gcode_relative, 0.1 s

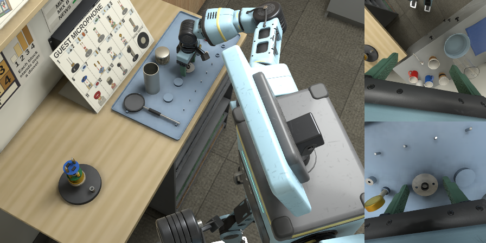R 97 -678 22, -1 0 -100, 66 75 0, 72. L 336 144 454, 0 0 -100, 0 100 0, 110. Base. Camera 388 359 1464, -12 -48 -87, -97 24 1

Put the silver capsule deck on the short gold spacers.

T1 G91 G1 X0.0 Y0.0 Z0.0 A0.0 B0.0 C0.0 S31.6
